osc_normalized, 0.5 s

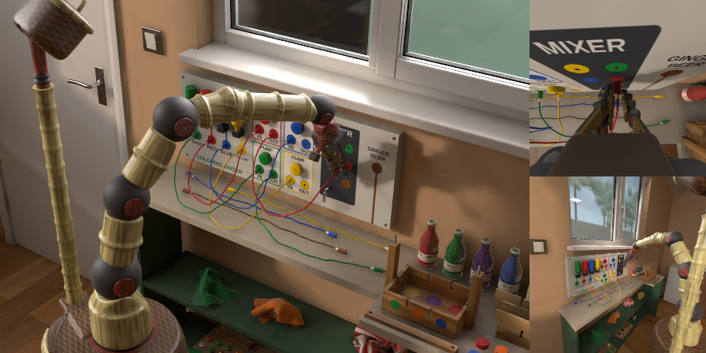R 753 4 235, 45 19 -87, 38 -92 0, 13. Base. Camera -512 -1530 1346, 47 73 -50, 84 -54 0

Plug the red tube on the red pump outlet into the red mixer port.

[0.000, 0.000, 0.000, 0.000, 0.000, 0.000, 0.83, 0.000, 0.000, 0.000]
